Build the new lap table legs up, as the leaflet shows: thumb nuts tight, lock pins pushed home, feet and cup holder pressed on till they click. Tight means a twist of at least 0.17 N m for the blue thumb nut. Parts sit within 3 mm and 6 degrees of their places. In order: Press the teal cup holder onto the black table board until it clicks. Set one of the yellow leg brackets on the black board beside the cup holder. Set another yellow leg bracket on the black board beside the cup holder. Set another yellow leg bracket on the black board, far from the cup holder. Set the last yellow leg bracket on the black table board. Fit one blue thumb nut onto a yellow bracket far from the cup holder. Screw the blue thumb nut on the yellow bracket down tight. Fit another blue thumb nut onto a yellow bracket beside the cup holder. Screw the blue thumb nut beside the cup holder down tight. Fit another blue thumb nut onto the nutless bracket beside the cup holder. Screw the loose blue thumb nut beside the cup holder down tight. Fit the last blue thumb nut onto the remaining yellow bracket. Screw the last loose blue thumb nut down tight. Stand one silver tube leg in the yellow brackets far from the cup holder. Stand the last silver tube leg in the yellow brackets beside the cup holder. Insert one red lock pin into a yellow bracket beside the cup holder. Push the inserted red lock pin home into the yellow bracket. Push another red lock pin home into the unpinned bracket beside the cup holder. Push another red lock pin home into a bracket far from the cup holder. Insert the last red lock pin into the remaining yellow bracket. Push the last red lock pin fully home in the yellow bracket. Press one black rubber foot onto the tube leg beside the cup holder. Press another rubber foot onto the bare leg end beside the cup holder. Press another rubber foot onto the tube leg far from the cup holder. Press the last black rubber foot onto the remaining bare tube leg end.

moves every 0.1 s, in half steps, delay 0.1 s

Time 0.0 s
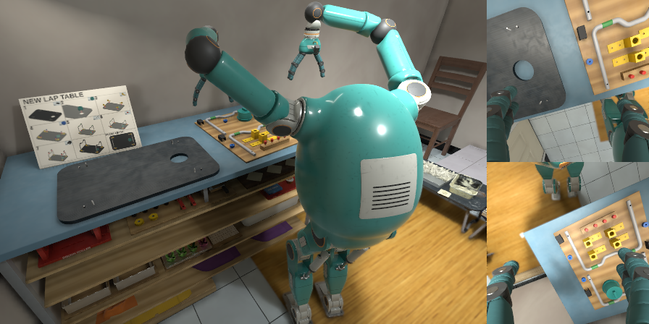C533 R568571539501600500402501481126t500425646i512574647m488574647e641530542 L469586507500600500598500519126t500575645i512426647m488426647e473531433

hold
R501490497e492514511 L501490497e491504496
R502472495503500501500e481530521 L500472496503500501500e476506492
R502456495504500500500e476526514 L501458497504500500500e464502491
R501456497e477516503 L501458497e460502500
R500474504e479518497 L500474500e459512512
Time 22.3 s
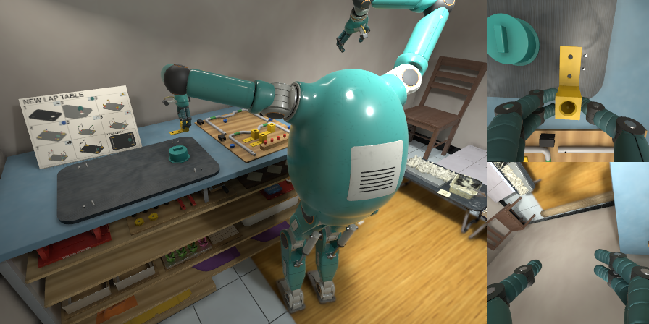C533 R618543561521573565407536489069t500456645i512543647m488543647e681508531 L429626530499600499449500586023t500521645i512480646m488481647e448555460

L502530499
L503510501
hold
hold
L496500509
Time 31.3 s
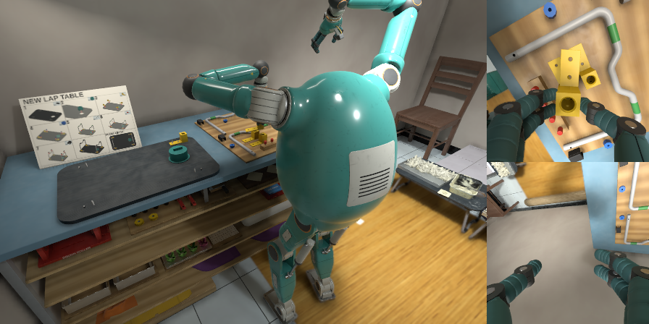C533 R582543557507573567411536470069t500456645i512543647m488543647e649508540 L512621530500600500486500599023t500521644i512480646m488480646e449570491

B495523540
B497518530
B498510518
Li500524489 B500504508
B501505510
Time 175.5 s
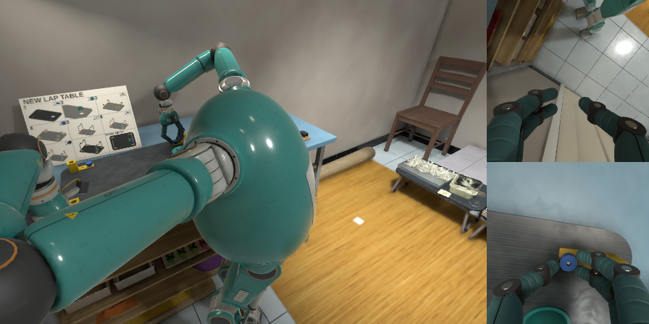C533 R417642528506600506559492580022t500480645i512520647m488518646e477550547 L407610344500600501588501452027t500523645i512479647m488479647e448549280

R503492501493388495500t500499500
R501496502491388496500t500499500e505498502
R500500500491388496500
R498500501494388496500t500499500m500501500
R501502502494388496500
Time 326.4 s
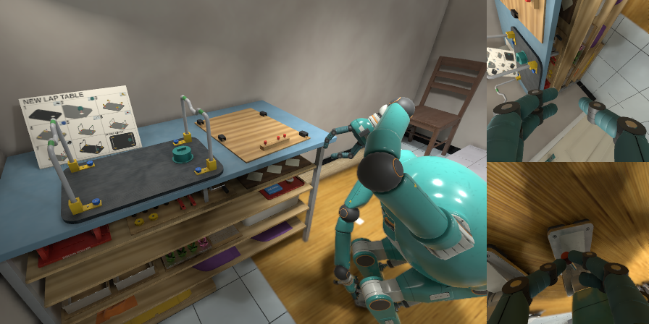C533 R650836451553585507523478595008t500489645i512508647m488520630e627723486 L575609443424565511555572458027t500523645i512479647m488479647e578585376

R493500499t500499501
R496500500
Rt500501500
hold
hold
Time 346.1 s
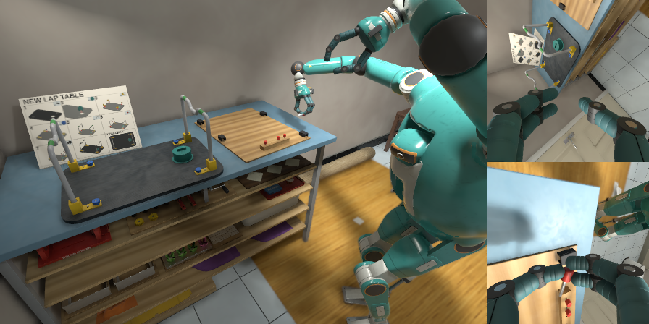C533 R571628563519588456555453431004t500487630i512506630m488511631e633568572 L559538443424564507557572461027t500523645i512479647m488479647e583517370

B556485528
Rm500495497 B560485530
B563484532
B565484533
B565484533
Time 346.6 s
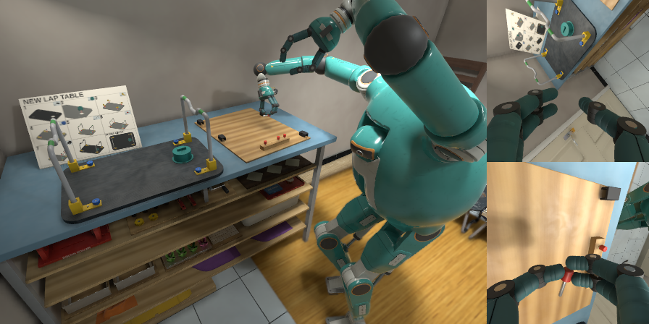C533 R529628563523588458562453437004t500487630i512506630m488511631e594568577 L529538442424564499561572467027t500523645i512479647m488479647e564517371

B564484532
B562484531
B557486529
B552487526
B545489523
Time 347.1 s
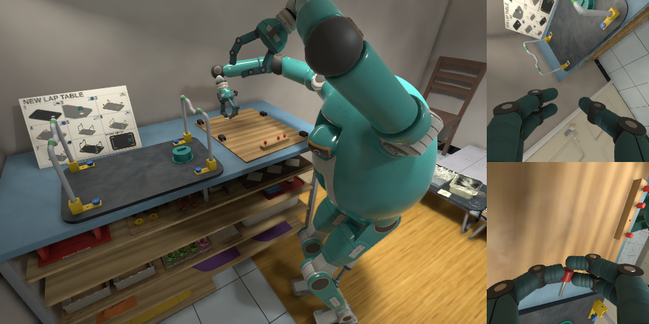C533 R477629556529588461569453445004t500487630i512506630m488511631e536568578 L493538436425565489565572475027t500523645i512479647m488479647e534517370

B538490519
B529492515
B519494510
B510497505
hold
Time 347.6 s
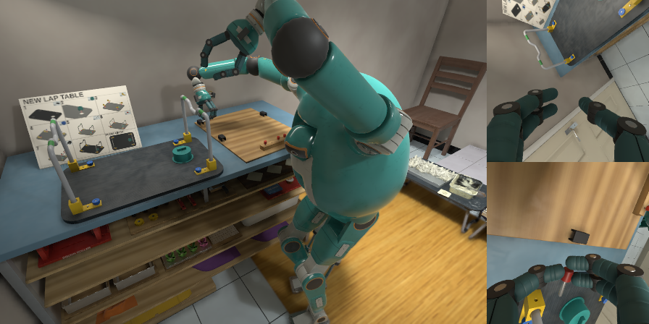C533 R457629551531588463572453449004t500487630i512506630m488511631e514568577 L479538432425565485566572478027t500523645i512479647m488479647e524517368

hold
hold
hold
hold
hold
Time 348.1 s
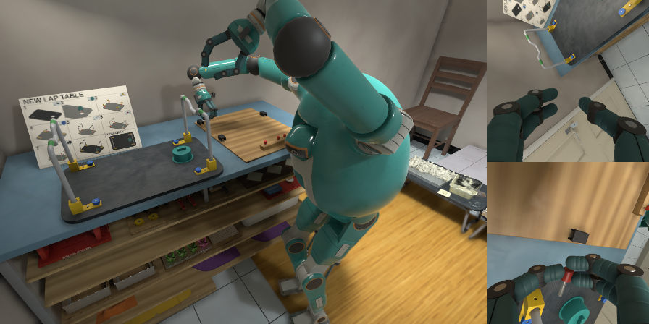C533 R458629551530588463572453449004t500487630i512506630m488511631e515568577 L480538432425565485566572478027t500523645i512479647m488479647e524517368

hold
hold
R488518495
R478536487
R471548481499502498500
R467550483
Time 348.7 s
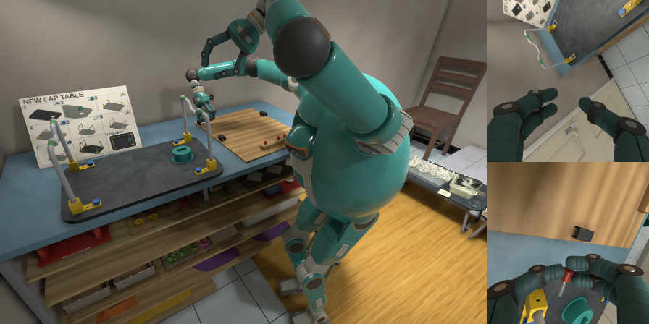C533 R455632549530588463572453449004t500487630i512506630m488511631e512571575 L480538432425565485566572478027t500523645i512479647m488479647e524517368

R469548482501502497500
R471538481
R471526483
R476514487
R487504493
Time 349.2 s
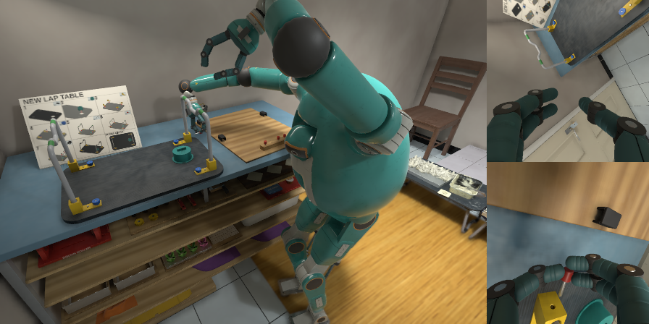C533 R446644544532587462570452448004t500487630i512506630m488511631e501580565 L480538432425565485566572478027t500523645i512479647m488479647e524517368

R496500497
hold
hold
R496502500
R493502499498502501500
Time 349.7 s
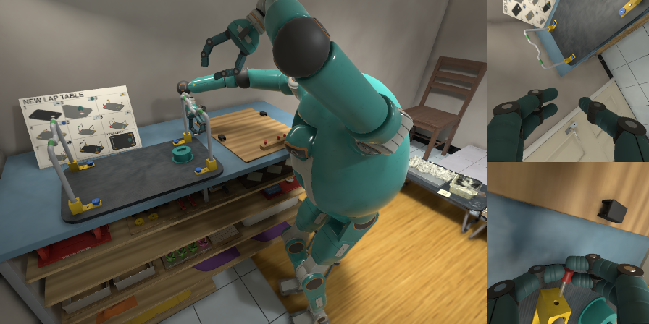C533 R445644544531587462570452448004t500487630i512506630m488511631e501580565 L480538432425565485566572478027t500523645i512479647m488479647e524517368

R492500497
R492500497
R494500496
R494500496
R493500495
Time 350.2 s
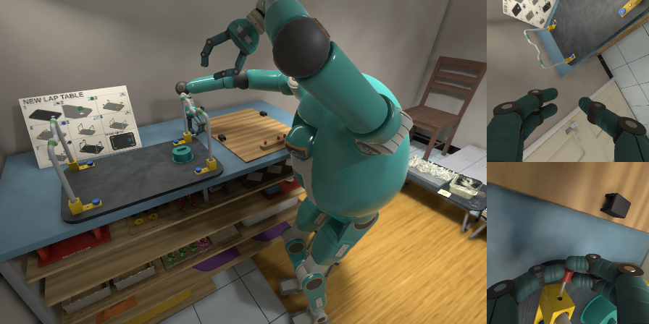C533 R443644543531587461570452447004t500487630i512506630m488511631e499581563 L480538432425565485566572478027t500523645i512479647m488479647e524517368

R493500495
R491500496
R490500494
R489500492
R487500493
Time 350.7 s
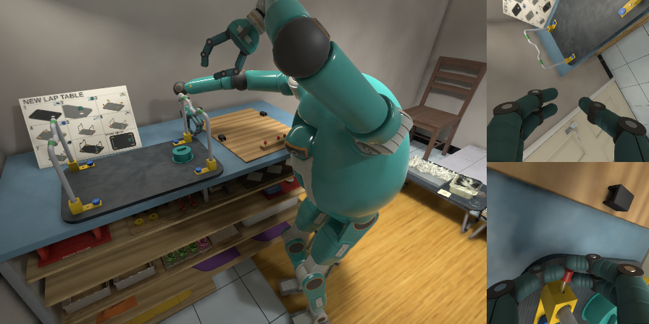C533 R440644541531587462570452447004t500487630i512506630m488511631e497581560 L480538432425565485566572478027t500523645i512479647m488479647e524517368

hold
hold
hold
Rt500503498m500497498
Rt500501499m500499499
Rt500499500i500501500m500501500
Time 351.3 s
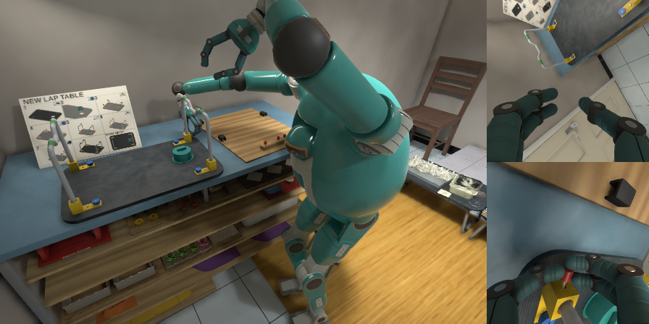C533 R439644541531587462570452447004t500488630i512506630m488511631e496582558 L480538432425565485566572478027t500523645i512479647m488479647e524517368

Rt500497500i500503500m500502500
Rt500496500i500504500m500504500
Rt500494500i500508500m500505500
Rt500496500i500509501
hold
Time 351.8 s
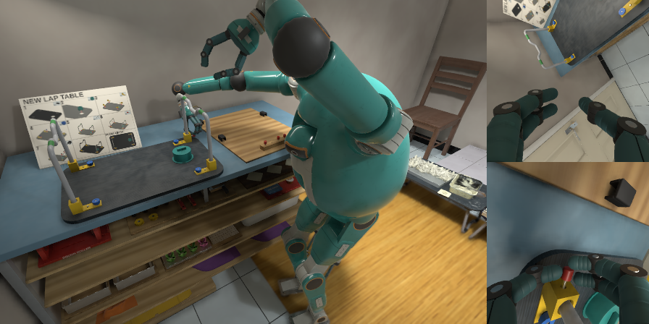C533 R439644541531587462570452447013t500483630i512511629m488515631e496582558 L480538432425565485566572478027t500523645i512479647m488479647e524517368

Rt500500499
hold
R500500500498500501500
R506500504494506510500
R513500507489512519500
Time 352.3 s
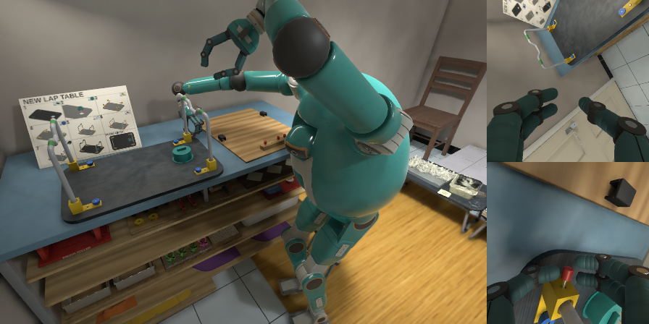C533 R439644540529587460571452448018t500482629i512516630m488517631e498581561 L480538432425565485566572478027t500523645i512479647m488479647e524517368

R515498513487514522500
R516498510485514523500
R517498498487512520500
R518496487491510513500
R513496480
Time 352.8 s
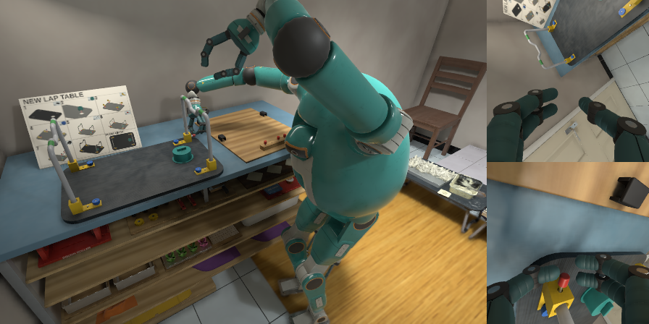C533 R443644541507585449572460444018t500482629i512516630m488517631e514578576 L480538432425565485566572478027t500523645i512479647m488479647e524517368

R505496479
R496500484498500501500
R488500490
R486500489
R486500489
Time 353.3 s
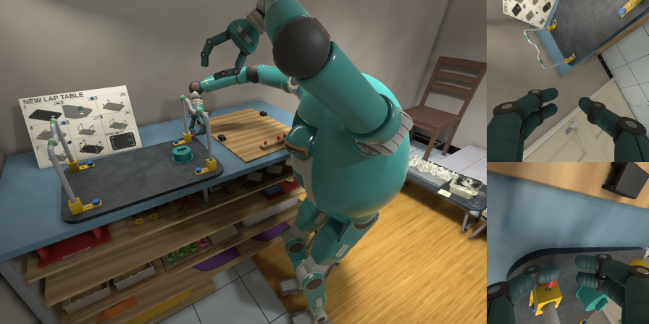C533 R444644538505585447572460443017t500482629i512516630m488517631e514578576 L480538432425565485566572478027t500523645i512479647m488479647e524517368

hold
Rt500499501
R503500501
R507500505
R504502516t500498501
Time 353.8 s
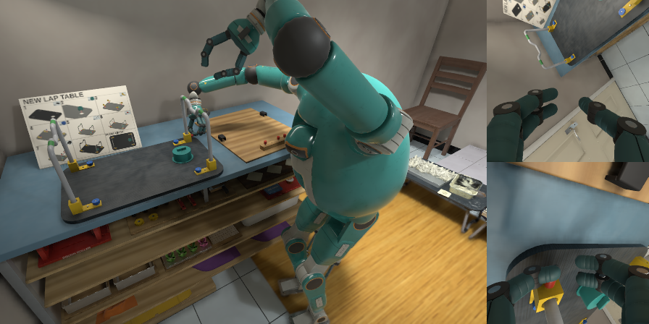C533 R442644537505585447572460443017t500483629i512516630m488517631e513578575 L480538432425565485566572478027t500523645i512479647m488479647e524517368

R497502526t500499500
R496502520
Rt500501500
hold
hold
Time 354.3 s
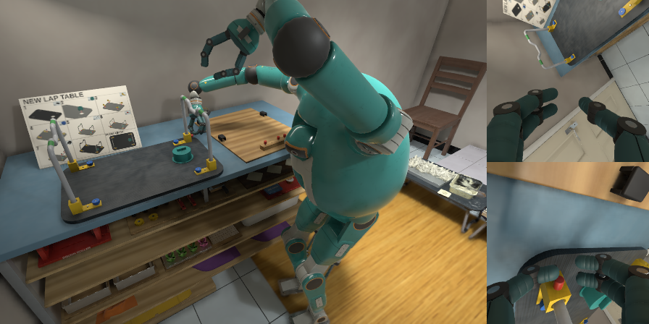C533 R442644541505584447572460443018t500482629i512516630m488517631e513578575 L480538432425565485566572478027t500523645i512479647m488479647e524517368

R503484501t500496500i500505500m500504500
R506468504
R506450504i500504500
R505442502
R503448501
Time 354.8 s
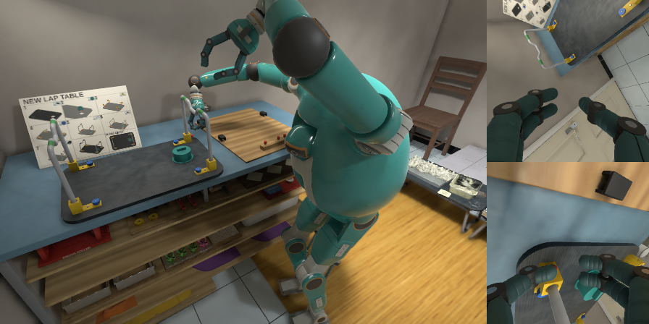C533 R443634541505585447572461443026t500478629i512521631m488521631e515573577 L480538432425565485566572478027t500523645i512479647m488479647e524517368

R501464502
R500482500
R500494500
hold
hold
B500501498
